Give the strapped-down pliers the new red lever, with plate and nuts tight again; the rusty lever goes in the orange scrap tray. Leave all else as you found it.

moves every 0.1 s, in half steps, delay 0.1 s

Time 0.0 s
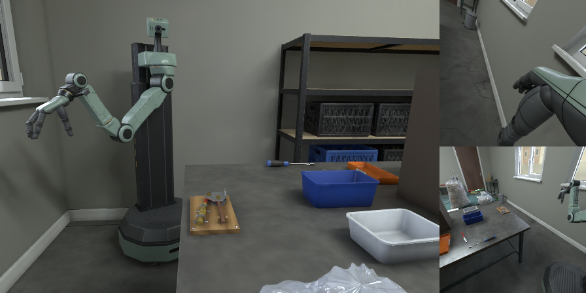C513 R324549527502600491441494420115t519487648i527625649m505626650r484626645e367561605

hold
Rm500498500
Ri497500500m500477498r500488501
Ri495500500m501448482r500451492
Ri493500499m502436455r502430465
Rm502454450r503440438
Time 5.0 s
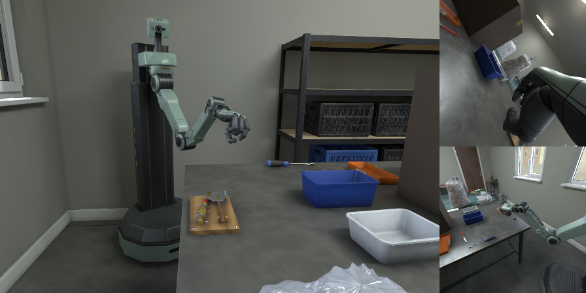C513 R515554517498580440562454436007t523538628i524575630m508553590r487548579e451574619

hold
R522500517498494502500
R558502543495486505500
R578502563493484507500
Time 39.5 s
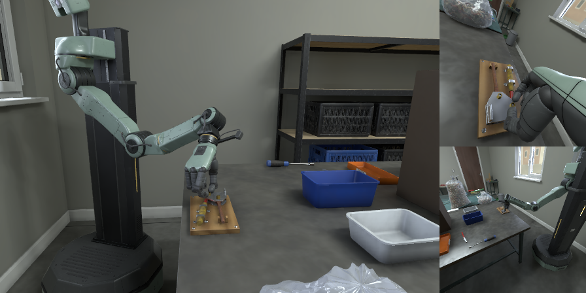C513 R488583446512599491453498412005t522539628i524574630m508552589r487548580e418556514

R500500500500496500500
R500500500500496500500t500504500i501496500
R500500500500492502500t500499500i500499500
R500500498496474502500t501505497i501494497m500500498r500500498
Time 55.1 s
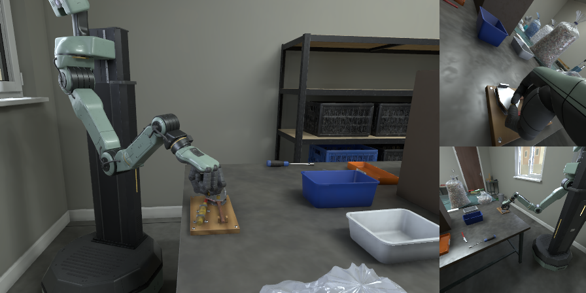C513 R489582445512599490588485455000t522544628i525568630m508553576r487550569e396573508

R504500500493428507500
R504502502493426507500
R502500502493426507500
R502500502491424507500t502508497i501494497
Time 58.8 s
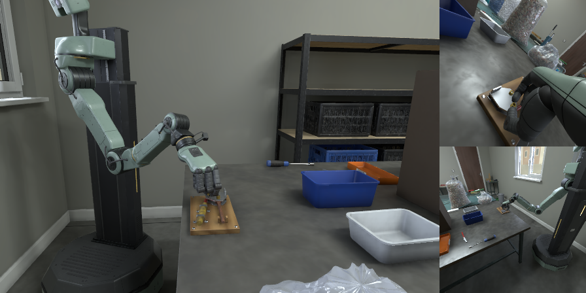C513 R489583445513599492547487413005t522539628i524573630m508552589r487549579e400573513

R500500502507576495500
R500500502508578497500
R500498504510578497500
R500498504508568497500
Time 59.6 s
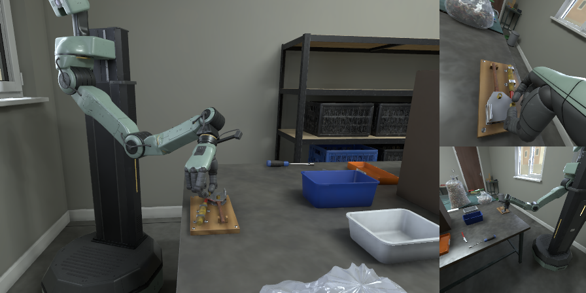C513 R488583446513599491455498411005t522539628i524573630m508552589r487549579e418557514

hold
Rt500501500i500498500
R500500500500498500500t500504500i500495500
R500500500500496500500
R500500500500492500500t500504500i501496500
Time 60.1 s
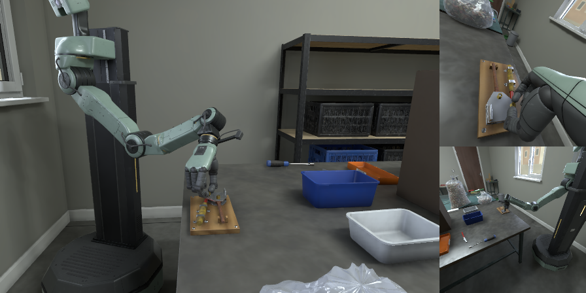C513 R488583446512599491454497411004t522540628i524573630m508552589r487549579e418557514

R500500500498474502500t500498500i500499500
R500500498495454505500t501505497i501494496m500500499r500500499
R500500498493436505500t501511494i502488493m500500496r500500496
R500500498491426505500t502515493i503486492
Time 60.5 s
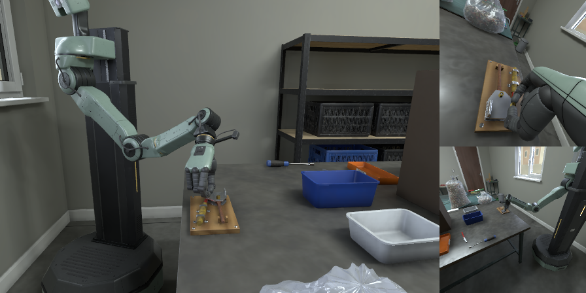C513 R488583446512599491473495404000t522542628i524569630m508552589r487549579e414562515

R500498498491422505500t502512494m500500496r500500496
R500498498491424507500t502513494i502487493m500500496r500500497
R502500498491426505500t502511495i501489494m500500496r500500497
R502500498491426505500t502510496i502490495m500500496r500501497
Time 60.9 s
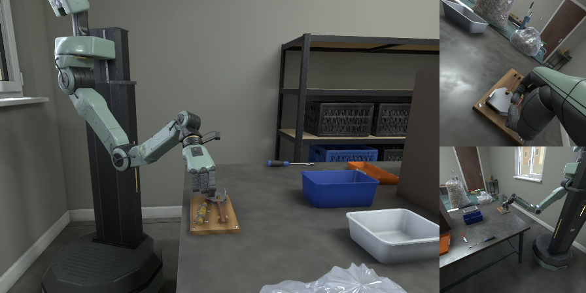C513 R488583445512599492524489403000t522544627i526568630m508553584r487549575e403571515

R502500498491428505500t502509496i502491495m500500496r500501497
R502500500493430505500t502508497m500500496r500501497
R502500500493428505500t502507497i502493496r500501497
R502500500493428507500t502506497i501493496m500501498
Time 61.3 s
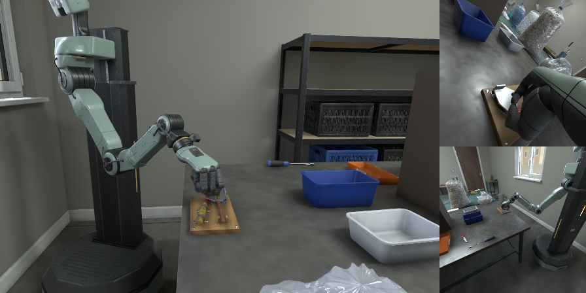C513 R489582445512599491576485437000t522544628i525568630m508553578r487550570e396574509

R504500500491428507500i501494497m500501498r500501498
R504500502493428505500
R502500502493426505500
R502500502493424507500
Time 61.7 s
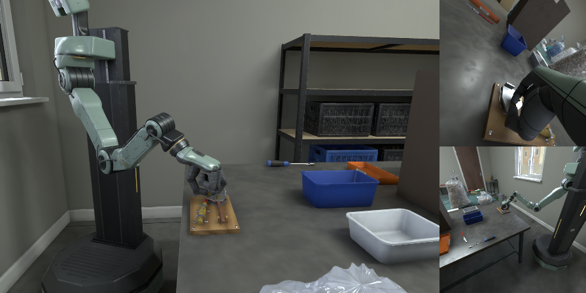C513 R489582445511599491597487481000t522543628i525568630m508554576r487551568e396569500

R502500502491424507500
R502500504491424505500
R502500504493432505500
R502500504495440507500
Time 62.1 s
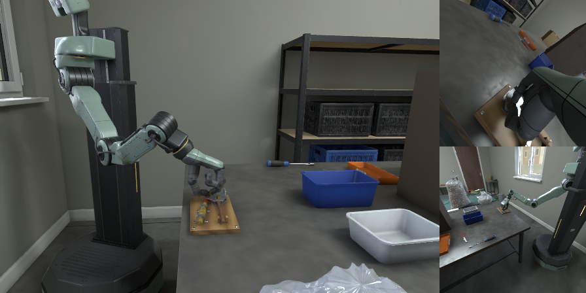C513 R490582445512599491589493545000t522543628i525567630m508554576r487551567e401556490

R500500504493442507500
R500500504493446505500
R500500504493452505500
R500500504495460505500
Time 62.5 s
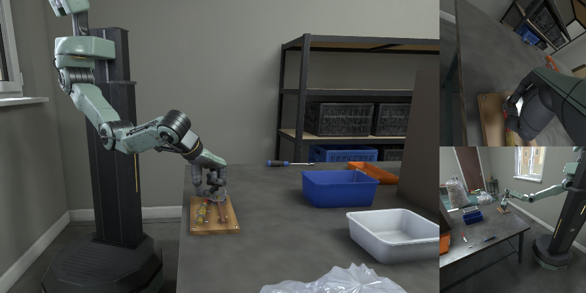C513 R490582445513599492561499579000t522543628i525567630m508554576r487551567e409540483

R500500502497478504500
R500500502498494502500
hold
R500502502
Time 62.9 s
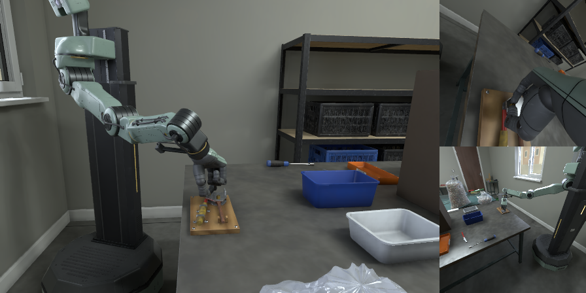C513 R490582446512599492544502590000t522543628i525567630m508554576r487551567e413529480

R500500500500500500500
hold
hold
hold
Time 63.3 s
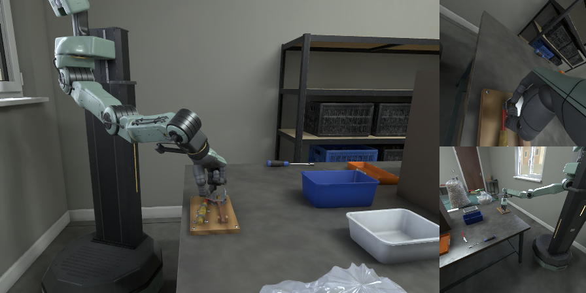C513 R490582446513599493544501590000t523543628i525567630m508554576r487551567e413528480

R500500500500500500500
hold
hold
hold
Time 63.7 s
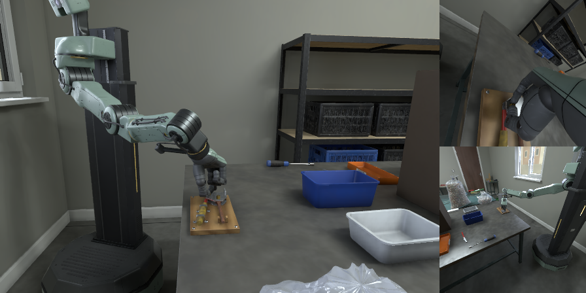C513 R490582446513599493544501590000t523543628i525567630m508554576r487551567e413528480

R500500502498504500500i500496498
R500502502498510500500t501503499i500498499
R500502502500524500500t500499500i501500500
R500502500504538498500i500501500
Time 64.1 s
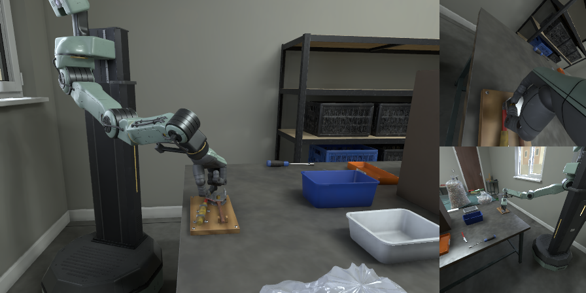C513 R490582446512599491549502587000t523542628i525567630m508554576r487551567e412531481

R498502500505548495500
R498500500507556495500t500500499i499502500
R498500500507558493500t500499500i500502500
R498502498507560493500t501497500i500503500
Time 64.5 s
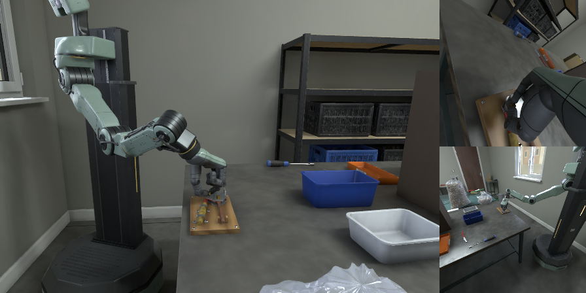C513 R490582445512599491578496563002t522540628i525569630m508554576r487551567e406547485

R498502498507568493500t501497500
R498500498507576493500
R498500498509578493500t500501500i500502500m500499506r500498505
R498500500509576493500i499502500m500499507r500497508
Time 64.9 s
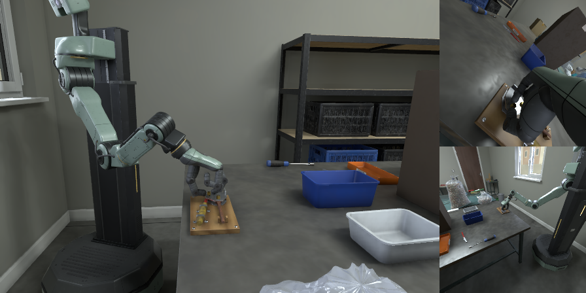C513 R490582445512599491597490521006t523537628i525571630m508554576r487551567e398563494

R498500500507574493500m500501508r500497508
R498500500507572493500m500500507r500499507
R498502500507572495500m499500506
R498502500507572495500m499499504
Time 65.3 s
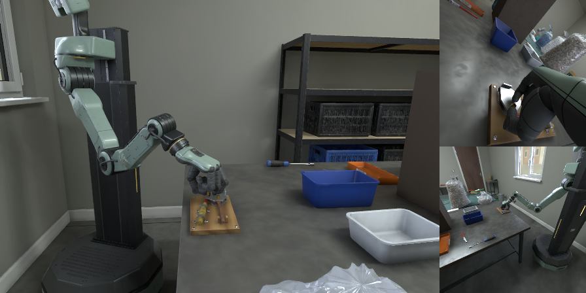C513 R489582445512599492592485465005t523539628i524573630m508553585r487548576e395572504

R498500500507572495500r500500501
R498500500507572495500m500500502r500500501
R498502502507574495500
R498502502507574495500
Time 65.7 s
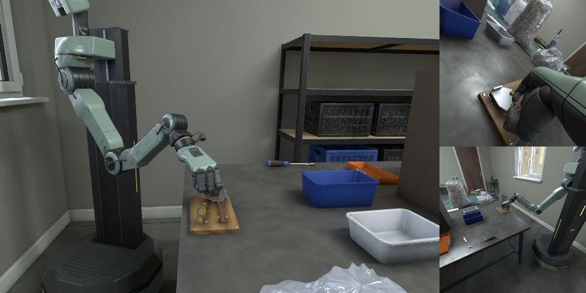C513 R489582445513599492559486421005t523539628i524573630m508552589r487548579e398574512

R498500502507574495500
R500500502507576495500
R500500504510578497500
R500498504510578497500
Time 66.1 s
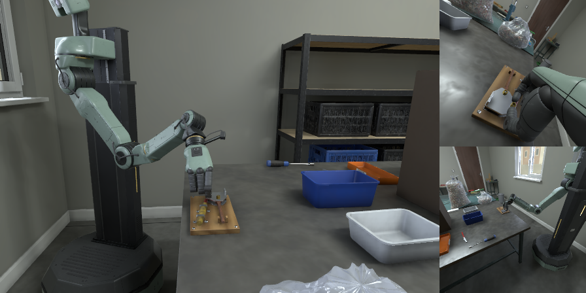C513 R488583445514599492506491401005t523539628i524573630m508552590r487548579e407569515

R500498502508568497500
R500498502506550497500
R498498502502526500500
hold
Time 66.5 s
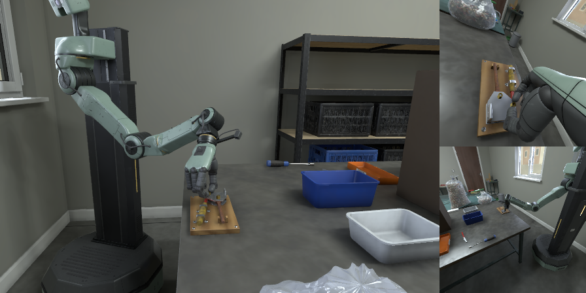C513 R488582446513599491455498411005t523539628i524573630m508552590r487548579e417558514

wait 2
Rt499503500i500497500
R500500500502498500500t500504500i501495500
R500500500500496500500
R500500498498492500500t500503500i500497500
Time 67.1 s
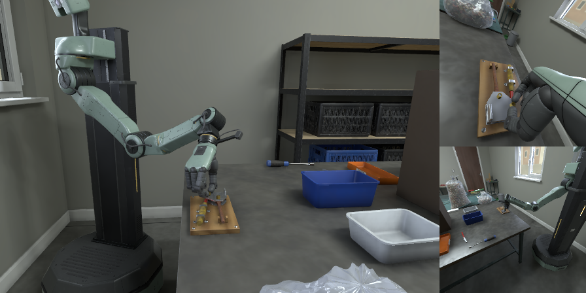C513 R488583446512599491454498411001t522541628i524571630m508552590r487548579e418557514

R500500500496474502500t500498500i500499500
R500500498495454505500t501505497i501494496m500500498r500500498
R500500498493436507500t502511494i503488493m500499496r500500496
R502500498491426507500t502515493i503486492
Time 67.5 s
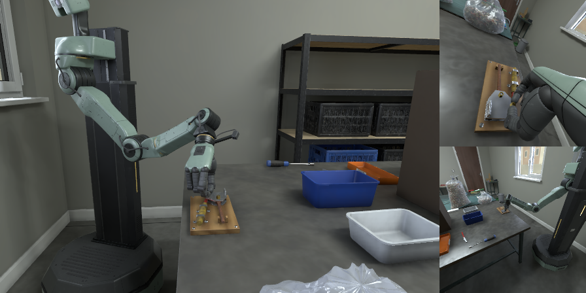C513 R488583446512599491473494404000t523542628i524569630m508552589r487548579e414562515

R502498498491422505500t501512494i502488493m500500496r500500496
R502498498491424505500i501487493m500500496r500500497
R502500498491426505500t502510495i500489494m500500496r500500497
R502500498493428505500t503510496i501490495m500500496r500501497
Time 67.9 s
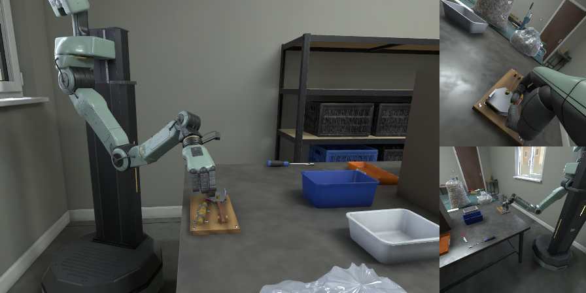C513 R488583445512599491531488406000t522544627i526568630m508552584r487548574e403572515

R502500500493428507500t502509496m500500496r500501497
R502498500491428507500t502507497i501492496m500500496r500501497
R502500500491428505500i501493496r500501497
R502500502493428505500t502506498m500501498
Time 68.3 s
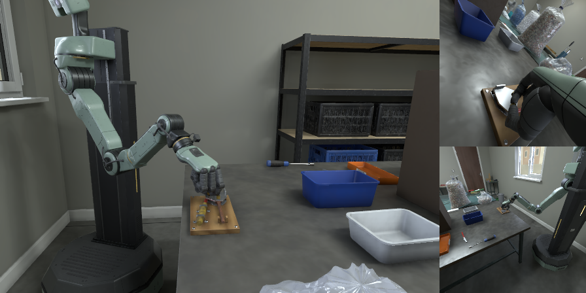C513 R489582445511599491576485437000t522544627i525567630m508552579r487549570e396574509

R502500502493428505500t502505498i501494497r500501498
R504500502493428507500m500502498r500502499
R502500502493426507500
R502500504493424507500
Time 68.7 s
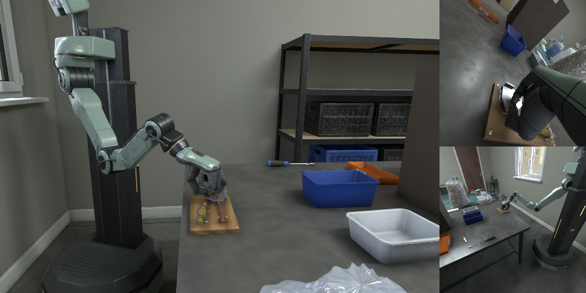C513 R489582445512599491598487488000t522543628i525567630m508553577r487551568e396569500

R502500504493424507500
R502500504491424507500
R502500504491432505500
R500500504493440505500
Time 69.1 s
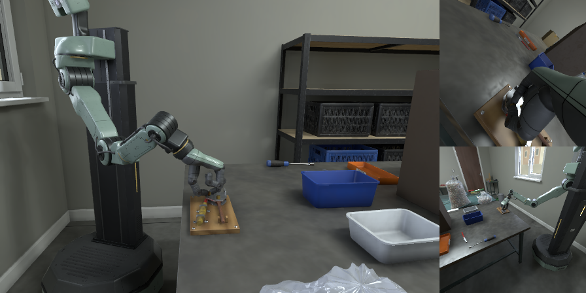C513 R490582445512599491589494545000t522543628i525567630m508554576r487552568e402556489

R500500504495442505500
R500502504495446507500
R500502502493452505500
R500500504493460505500i501496498
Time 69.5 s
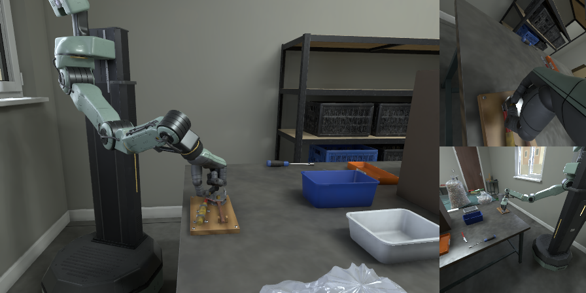C513 R490582445512599492561499580000t522543628i525567630m508554576r487552568e409539483

R500500502497478504500
R500502502498494502500
Rt502508496
hold
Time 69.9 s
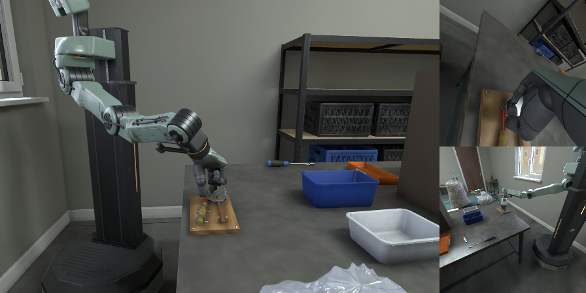C513 R490582446512599492544502590000t522542628i525567630m508554576r487552568e413529480

R500500500500500500500
hold
hold
hold
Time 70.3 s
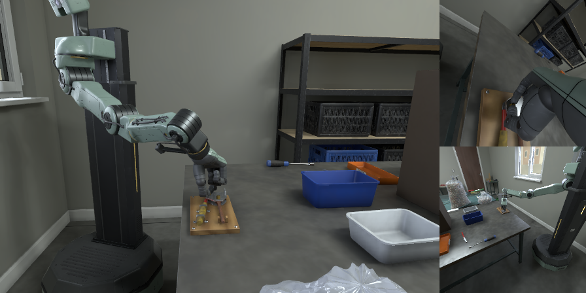C513 R490582446513599493544501590000t523543628i525567630m508554576r487552568e413528480

R500500502498504500500t501506497
R500502502498510500500t500502499i500499499
R500502502500524500500t500499500i500501500
R500502500502538498500
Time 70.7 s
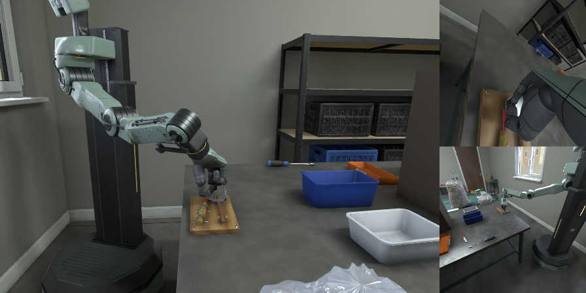C513 R490582446513599492546501589000t523542628i525567630m508554576r487552568e412530481

R498502500505550495500i500501500
R498502498505556495500t501500500i500502500
R498502498505558495500t501498499i500503500
R500502498507562495500t501497499
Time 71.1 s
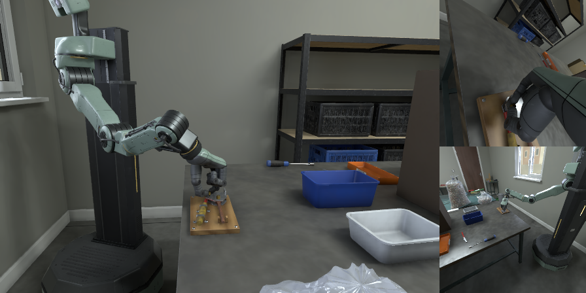C513 R490582446512599491573497568002t522540628i525568630m508554576r487552568e406546485

R498502498507570493500
R498500498507576493500t500499500i499502500m500500501r500499501
R498500500507576493500t499501501i499502500m500499506r500498506
R498500500507576493500i499502500m500498509
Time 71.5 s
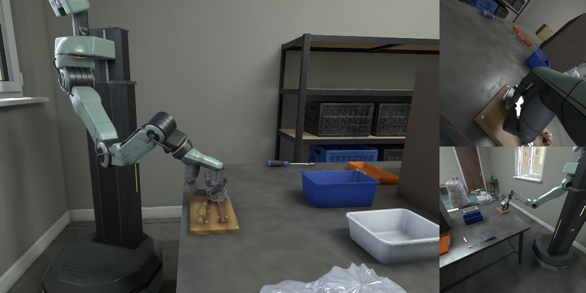C513 R490582445511599492597491522006t523538627i525571630m508554576r487552568e399562494

R496500498507574493500m500498509r500499506
R498500500507574493500m500500507r500499506
R498500500507574493500m500501505r500499506
R498500500507572493500m500500503r500499504
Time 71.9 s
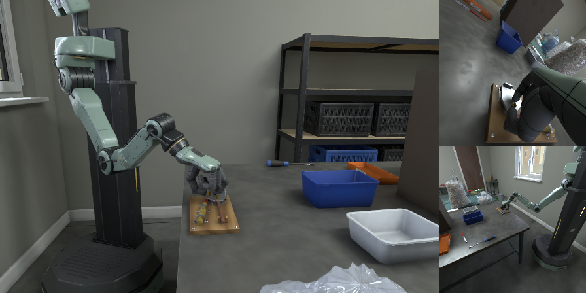C513 R489582445512599492593486466005t522539628i524573630m508552586r487549575e395572504

R498500500507572495500m500500502
R498500500507572495500
R498500502505572495500
R498500502505574495500
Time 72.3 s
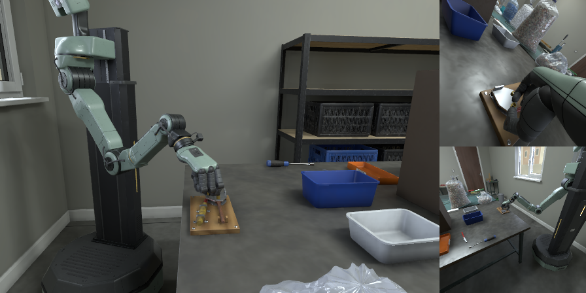C513 R489582445513599492560486421005t522539628i524573630m508552589r487548579e398574512

R498500502507574495500
R500500502509576495500
R500500502509580495500
R500500502508578497500
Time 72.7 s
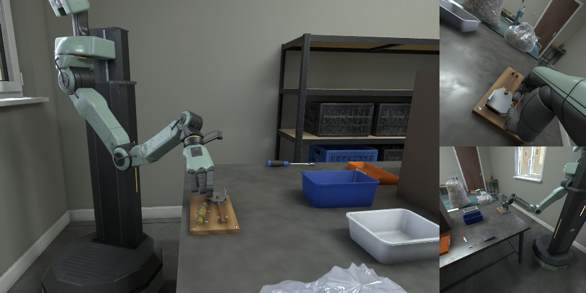C513 R488583446513599492507491401005t522539628i524573630m508552589r487548579e406569515

R498498504508568497500
R498498502506552497500
R500498502504528500500
R500498500502510502500
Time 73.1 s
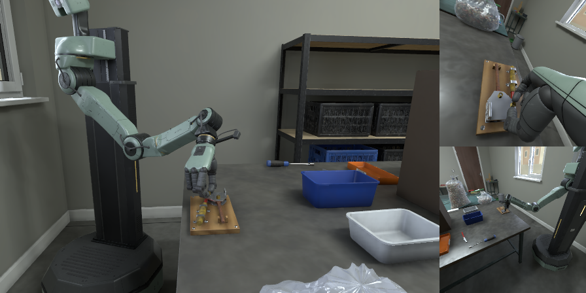C513 R488583446513599491458497409005t522539628i524573630m508552589r487548579e417558514

hold
hold
R500498500500498500500t500501500i500499500
Rt500505500i500496500
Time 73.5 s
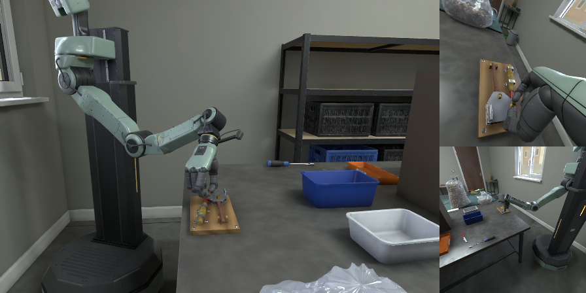C513 R488583446512599491454498411005t522539628i524573630m508552589r487548579e418556514

R500500500500498500500
Ri500496500
R500500500498498500500t500498500i500496500
R498500500498496500500t500499500i500499500
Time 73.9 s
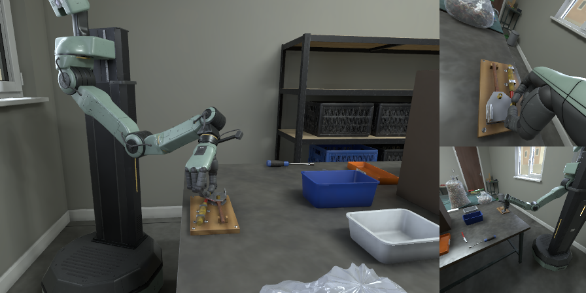C513 R488582446512599491455498411000t522543629i524570630m508552589r487548579e418556514

R500500500500496500500t501502499i501498499m500500498r500500498
R500500500500492500500t501505498i501496497m500500496r500500496
R500500500496474502500
R500500500495454505500t501505498i501495498m500500496r500500496
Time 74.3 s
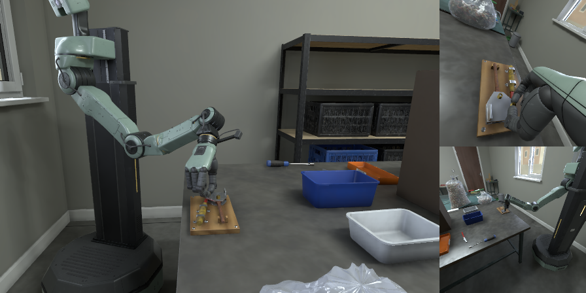C513 R488582446512599491458497409000t522543628i525569630m508552587r487548577e417558514

R500498498493436505500t500505498m500500496r500500497
R500498498491426505500m500500496r500500497
R500500498491424505500i500495498m500500496r500501497
R502500498491424507500i500494497m500500496r500501497
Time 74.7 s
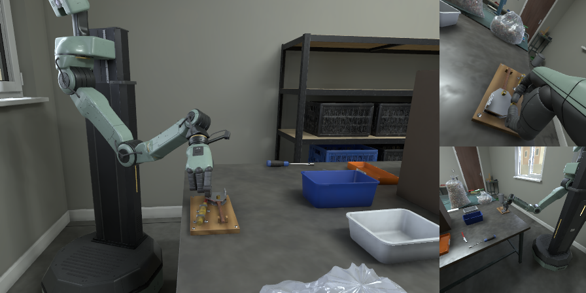C513 R488582446512599491503491400000t522544628i525568630m508552582r487549573e408568515

R502500498491426507500m500500496r500501497
R502500500491428505500
R502500500493428505500m500501498r500501498
R502500500493430505500
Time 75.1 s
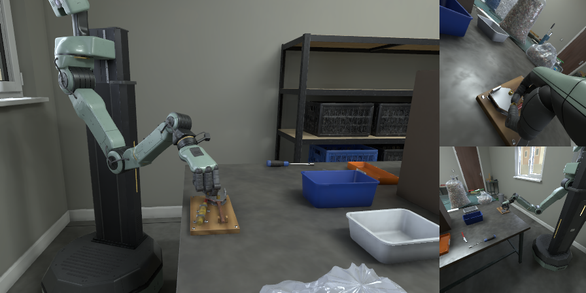C513 R489582445511599491551486415000t521544628i524568630m508552578r487550570e399574513

R502498500493432505500
R502496500493434505500m500501499r499501499
R502496502495436505500
R502496502495436505500
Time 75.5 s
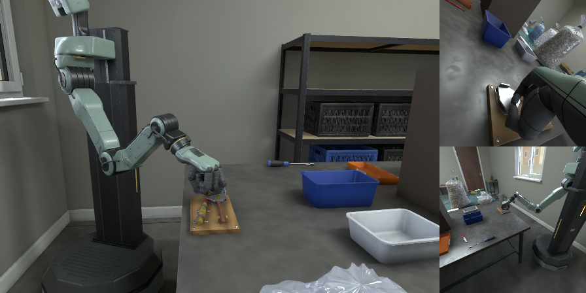C513 R489582445512599491590485459000t521544628i525568630m508554576r487551568e395572506

R502496502493436505500
R502494502493436505500
R502494500493436507500
R500494500495448505500
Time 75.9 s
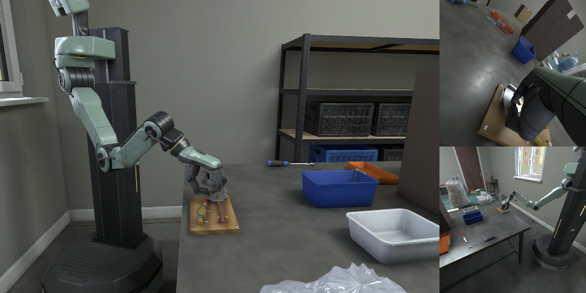C513 R490581445512599491599488501000t521544628i525568630m508554576r486551568e397565497

R500490500498472502500
R500486500
R500486500
R500486500
